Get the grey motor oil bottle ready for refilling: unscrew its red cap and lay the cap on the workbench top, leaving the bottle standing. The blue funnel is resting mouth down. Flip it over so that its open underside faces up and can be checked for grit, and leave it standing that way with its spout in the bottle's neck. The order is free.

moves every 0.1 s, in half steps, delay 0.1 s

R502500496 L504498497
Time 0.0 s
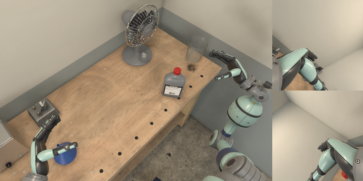C556 R582659389401488498501475597096t515488623i521606624m504606625r487607622e610745339 L446648312575486564565500424096t515512623i521394624m504394625r487393622e450731235

hold
Ri501500500r500489501
Ri502500500m501500500r500458494
Ri502500500m502500500r502437467
Rm502500500r503450448
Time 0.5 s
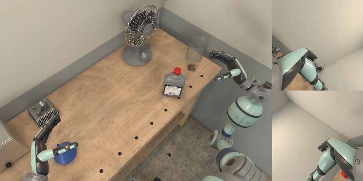C556 R582659389401488498501475597096t515488623i522605624m504606625r487589622e610745338 L446648311575486564565500424096t515512623i521394624m504394625r487393622e450731235

Rr502479458
Rr501497480
Rr500499493
Rr500500495
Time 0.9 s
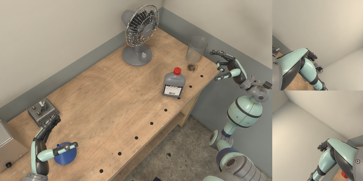C556 R582659389401488498501475597096t515488623i523606624m506606625r490540571e610745338 L446648311575486564565500424096t515512623i521394624m504394625r487393622e450731235

R496486491499494502500 L508498506499502502500
R484470483499486506500 L520498519497504505500
R467444468497470510500 L537498539496508509500
R449416450496456516500 L551496559493510514500e490470524
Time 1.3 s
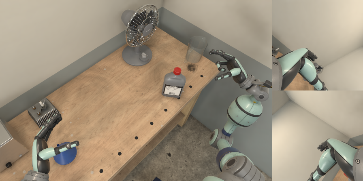C556 R580656387401486493496476597096t515488623i523606624m506606625r490540566e610744340 L448648313576487563564500423096t515512623i521394624m504394625r487393622e450730236

R438396433491442518500 L562496573493512519500e487460527
R434386422485434517500 L564498577493514519500e489454535
R440386414478430513500 L568498579491516518500e488448537
R449392414470428510500 L570496578490514520500e481436533
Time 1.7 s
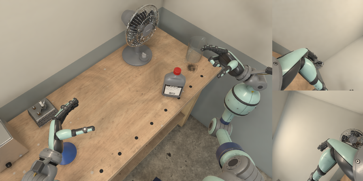C556 R567635373414474457462480590096t515488623i523606624m506606625r490540566e607732352 L460648328583500556556503418096t515512623i521394624m504394625r487393622e447722242

R460402419463430506500 L570498578490514520500e485432535
R467408427459434502500 L570502578491514518500e492430538
R472414439452438498500 L565518575493514519500e497440532
R477422453447440494500 L558540567494512517500e496452521
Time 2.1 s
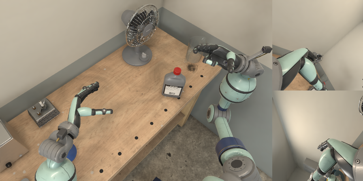C556 R558613355445456429422497563096t515488623i523606624m506606625r490540566e602716362 L474649344587515546546504411096t515512623i521394624m504394625r487393622e444709248

R479428467444444492500 L552562557494510513500t500497501i500503501m500504500r500504500e503476517
R479434480443448489500 L545576549495508511500t500496501i500505501m500505500r500505500
R480440495439452487500e468472511 L542582546495508511500t500495501m500505500r500505500
R481444506437454488500 L544584547494508513500t500495500i500505500m500505500r500505500
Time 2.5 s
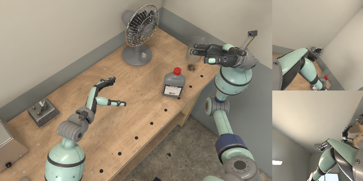C556 R554597348470431434405519523096t515488623i523606624m506606625r490540566e598706366 L485661357589526538538505408096t515510624i521398625m504397625r488397622e444703252

R481450520434458489500 L545582545494508513500t500496501i500502500m500501500r500504500
R480456530432460488500 L543582544495508511500t500485502i500508501m500504500
R479462541432462488500 L543582544495508511500t500498500i500501500m500501500
R479468550429464489500 L543582544496508512500t500491501i500505501m500503500
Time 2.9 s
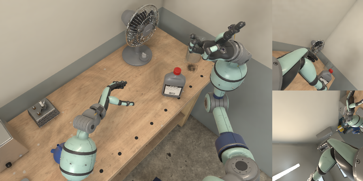C556 R549585353480408466406529480096t515488623i523606624m506606625r490540566e597701368 L493680367588535531532503405084t515502625i521403626m504401625r488402622e451708258

R479478559428466491500 L545582545496506512500t500506498i500497499m500501500
R480486566428470493500 L545582545494508513500t500505499e540492540
R479494572427472494500 L545580545494508513500m500499500e531472540
R480502575427472494500 L541578543495508511500i500499500e531462540
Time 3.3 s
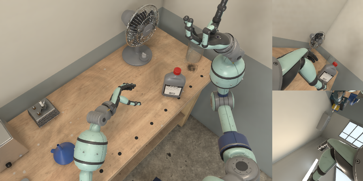C556 R544580367476403510418515445096t515488623i523606624m506606625r490540566e604697368 L502698377587543523525502403082t515501625i521404625m504403625r488402622e459710264

R483506565437476497500 L533564532497506510500e533470537
R489508548453486499500 L524540519498502508500e529480530
R495510533464490500500 L517526511497500505500e528488525
R495510527469490500500 L514520507498502504500e529488523
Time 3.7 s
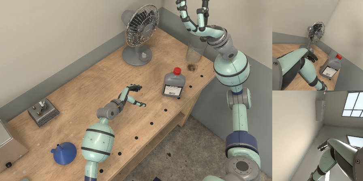C556 R539582383469417546428489432096t515488623i523606624m506606625r490540566e619689366 L508712385585550518520501402086t515503624i521403625m504402625r488402622e463705270

R494508526470490501500 L513520506498502504500e529488523
R494508526472492502500 L513514506e529492522
R495512529472494502500 L510510503499500502500e526496520
R496514530473494500500 L507506499501500503500e522496518
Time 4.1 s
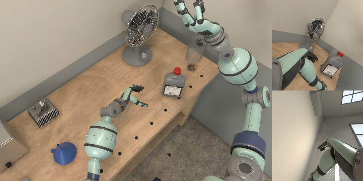C556 R537584390466429561433473431096t515488623i523606624m506606625r490540566e632679362 L511717387584552516518500402086t515503624i521403625m504402625r488402622e466702273

R495516529473494500500 L505506498e521494517
R493516528472494502500 L507506499499500502500
R494518530470496501500 L507506499
R492528543458494503500
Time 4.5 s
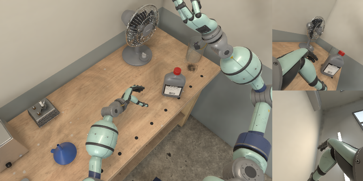C556 R535588398463442572436459435096t515488623i523606624m506606625r490540566e636673359 L511719388584552515518500402086t515503624i521403625m504402625r488402622e467701274

R491542558444492505500
R488558568434494507500t500503501i500494501m500497500 L501496494
R490572573426496510500t500507501i500490501m500493500
R493584572421498510500t500509501i501488501m500490500
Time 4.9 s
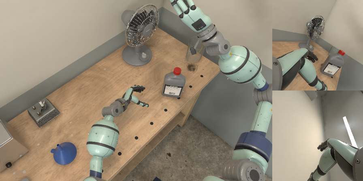C556 R533598410461471587440436452096t515488623i523604625m506606625r490540566e637670358 L512720389584553515518500402086t515503624i521403625m504402625r488402622e467702274

R494592569420502511500t500510500i501494500m500489500
R499598560422508512500t500505500i500496500m500490500
R505606552422512512500t500505500i500496500m500495500
R510610543423516511500t500504500i500499500m500499500e468488515
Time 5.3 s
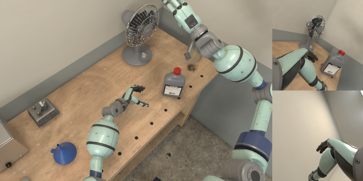C556 R531619426463520591446416496078t515500624i524592626m506593625r490540566e635669359 L512720389584553515518500402086t515503624i521403625m504402625r488402622e467702274

R514612534423520511500t500515500i500494500m500495499r500500498e468488515
R521614522426526510500t500502500i500499500m500499500r500500499e465490516
R527618513428530506500e468494515
R535616502428534504500r500500501
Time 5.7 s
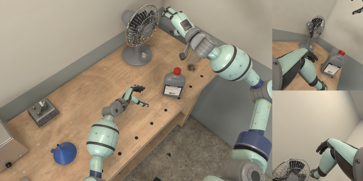C556 R534645433471563572456425549063t515509624i524588626m506588625r490540565e633668360 L512720389584553515518500402086t515503624i521403625m504402625r488402622e467702274

R540612491432540502500t500498500
R547608479434544498500
R554600469436546494500
R556586463444544492500
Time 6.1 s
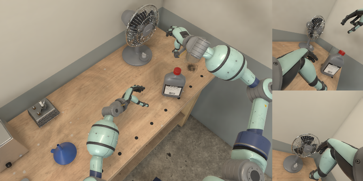C556 R542671432486591538477460589070t515504624i524589626m506590625r490540566e630668361 L512720389584553515518500402086t515503624i521403625m504402625r488402622e467702274

R552570463454542490500
R542550470464532491500
R530534477475522492500
R518518487485514495500e470490512
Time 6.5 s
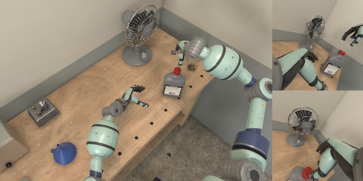C556 R553687424498600507504494600070t515504624i524589626m506590625r490540566e629669362 L512720389584553515518500402086t515503624i521403625m504402625r488402622e467702274

R508506493
hold
hold
hold
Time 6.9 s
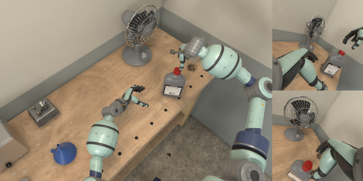C556 R555690422500600500510500600070t515504624i524589626m506590625r490540566e628668362 L512720389584553515518500402086t515503624i521403625m504402625r488402622e467702274

hold
hold
R503498495 L504494493
hold
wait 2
